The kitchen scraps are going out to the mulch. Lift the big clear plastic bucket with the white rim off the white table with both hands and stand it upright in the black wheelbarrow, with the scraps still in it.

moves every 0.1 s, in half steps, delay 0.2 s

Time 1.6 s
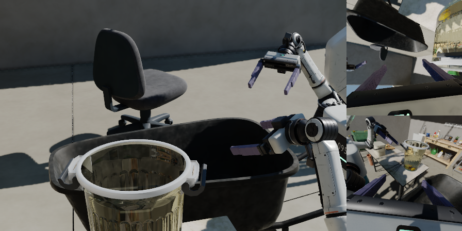C523 R585651668452547425416500554128e659682708 L553653567447542574430527434128e602685475

hold
R500496500 L500494500
R500482500e500482500 L500482500e500482500
R500466500e500466500 L500466500e500466500
R500454500e497456501 L500454500e500456500
R500448500e496452503 L500448500e497450501
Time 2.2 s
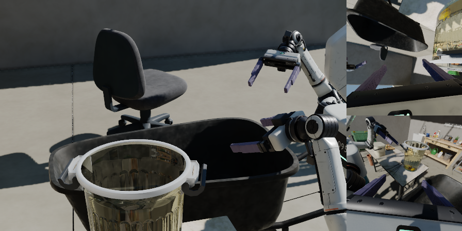C523 R585648668453547425416500554128e659680709 L553649567447542574430527434128e602683475

R500452500e499454502 L500454500e497454501
R500464500e500464500 L500464500e500464500
R500466500e500466500 L500466500e500466500
R500466500e501466498 L500468500e501468498
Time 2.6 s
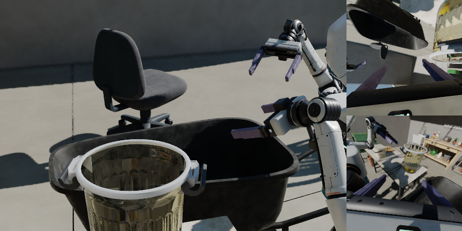C523 R585638668452547425416500554128e658670709 L553639567447542574430527434128e602673475

R500476500e506472496 L500478500e505474498
L500492500
hold
hold
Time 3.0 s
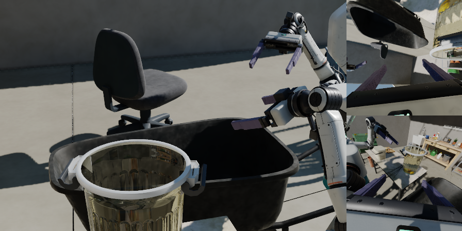C523 R585632668453547425415500553128e658663709 L553633567447542574430527434128e602666475

hold
hold
R487502490501500498460 L494500490496504505460
R471506477502502496460 L487504481489508510460
R455508465501504494460 L481510469484512515460
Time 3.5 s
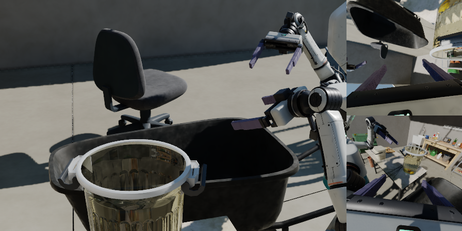C523 R584632667452547425416500554128e658662709 L552633567447542574429526434128e602666475

R445510456502504492500 L478510463481516517460
R439512451502506492460 L476512458477516520469
R436512452502506492467 L476512453478516523500
R436512452500506491500 L477510451478518523500
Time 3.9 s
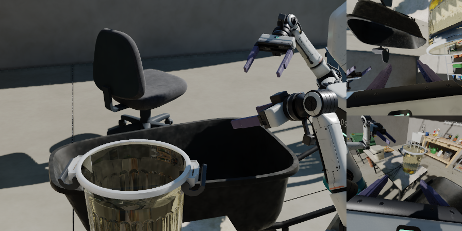C523 R576634661453550427417503555103e655659710 L549635561449545574422512439082e604666472

R434510449500508491500 L477512449479518521500
R434512449501510489500 L476514449478516523500
R434512449501510489500e433478510 L477514447478516523500
R431512450500510491500e423482503 L478512448478516523500
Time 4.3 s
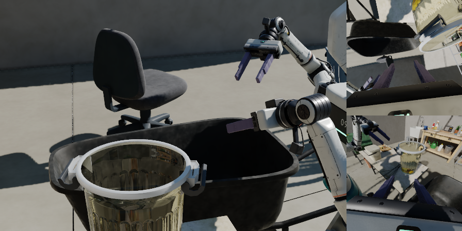C523 R561637649454554430420509559070e645652713 L544638550451548573414489450070e607666469

R431512450498512490500 L477512445478516523500
R430512447499512488500 L477512445480516524500
R430510447499512488500 L477512447480516524500
R428512446499514488500 L475514446480516524500
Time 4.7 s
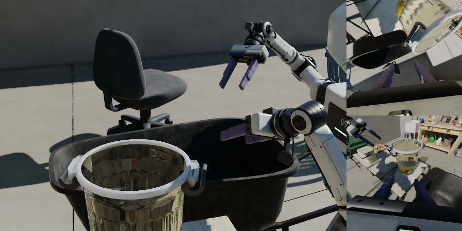C523 R546640638454558433426515565070e628647714 L538641538451552570413466464070e610665466

R428512446499516488500 L474512448479516525500
R427514443499516488500 L472512447479516525500
R425514444497518488500 L471512449482516525500
R423514443497518488500e417494452 L469514452482518525500
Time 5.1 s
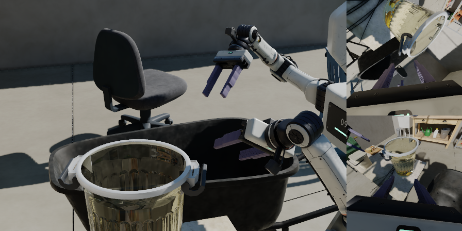C523 R530642626453562437434523572070e605646709 L533643527450553569418446482070e612665464

R424514442497520488500 L467516453481518526500
R424514442498522486500 L463514456483516527500
R421514443496522485500 L462514460483516527500
R419514442496522485500 L457516464483516527500
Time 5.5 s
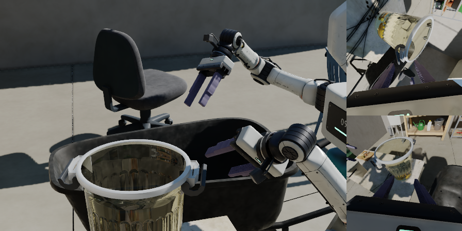C523 R513646613452566443448531579070e585645698 L526646515449553568429430502070e612665463

R419514442496524485500 L453518469484516525500
R420514440496526485500 L449518472484516525500
R420516440496526485500 L447516477484516528500
R425514444496526485500 L446518483485516526500
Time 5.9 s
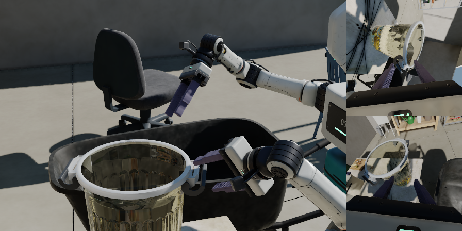C523 R496649599452571449466538586070e569643681 L517650507448551568446418519070e610664465

R433512450495524487500 L448518489487514523500
R446508464495520491500 L456514495491510518500
R461504475496516494500 L468508498494506513500
R479500488 L483504499
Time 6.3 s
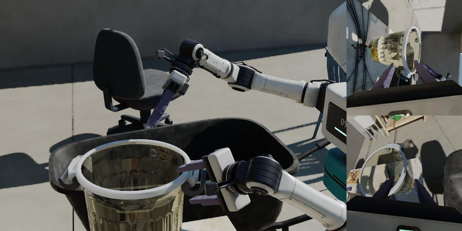C523 R480653586453576456488544589070e559638661 L505654503447548570465412534070e604659471

R493500497500502500500 L496500500499500502500
L500500500
hold
L500502500
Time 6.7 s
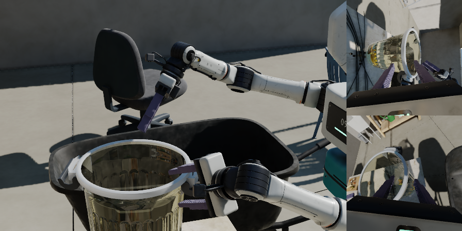C523 R474654583452577459496545589070e558636653 L501655503446547570472411537070e602657473

R493512497 L494506508
R484526492 L486512520502502501500
R476544486 L478520532503502504500
R470552484 L473524538503502504500
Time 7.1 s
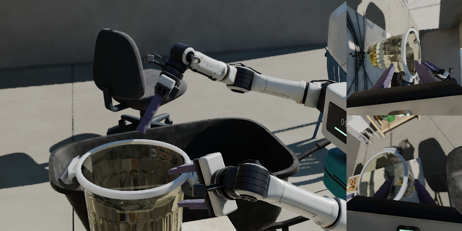C523 R473655582452577459496545589070e558637653 L500656504446546571472411537070e602657474

R469552481 L474524536504502502500
R471546482 L477520534
R479536483 L484516525
R485524489 L488510516
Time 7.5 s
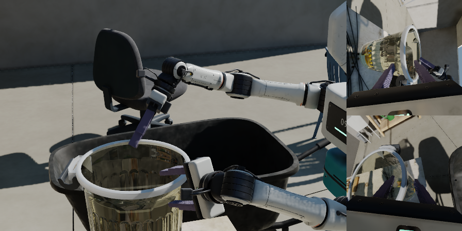C523 R467666578452577459496545589070e556641648 L494661512447544573474410535070e599659478

R492512494
L499500502
hold
hold
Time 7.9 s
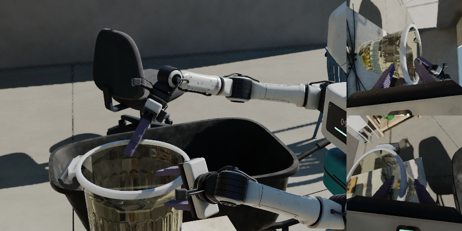C523 R464671576452577459496545589070e555643644 L492663515447544573474410535070e597660481

R500500500500500500460 L498500499500500500460
R500500500500500500460 L500500500500500500460
R500500500500500500460 L500500500500500500460
R501500498500500500460
R501500498500500500460 L500500500500500500460
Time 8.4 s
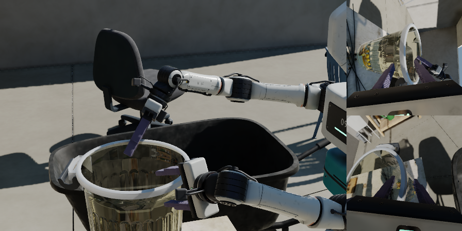C523 R464671576452577459496545589055e555643644 L492663515447544573474410535064e597660481

R500500500500500500470 L500500500500500500468
L500500500
hold
R499500502 L501500498
